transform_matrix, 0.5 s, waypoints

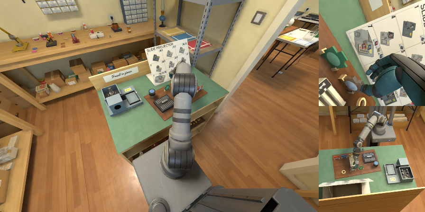R 552 -339 95, 4 -34 -94, 99 10 0, 23, tips 13 22 105, 20 57 105, 5 57 106. Base. Camera 5 120 641, 53 -31 -79, -51 -86 0
matrix: -0.095 0.995 0.037 0.552 0.935 0.102 -0.340 -0.339 -0.342 0.002 -0.940 0.095; gripper: 0.023; thumb: 0.013 0.022 0.105; index: 0.020 0.057 0.105; middle: 0.005 0.057 0.106
base: 0.000 0.000 0.000

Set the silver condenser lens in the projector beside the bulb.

matrix: -0.095 0.995 0.037 0.552 0.935 0.102 -0.341 -0.350 -0.343 0.003 -0.939 0.064
